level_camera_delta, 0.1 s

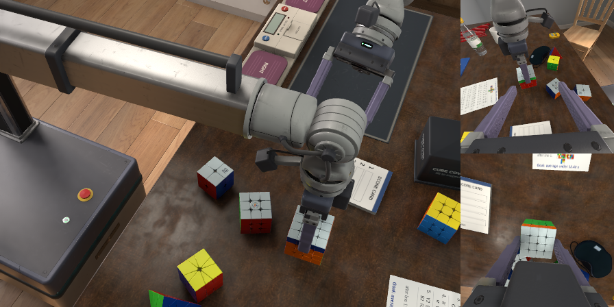R 124 696 371, 0 100 0, -35 0 -94, 61. L 155 598 500, -43 59 -68, -85 -1 53, 80. Camera 1573, 0 80 59, 100 0 0

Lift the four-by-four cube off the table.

R500500500501498500498 L500500500
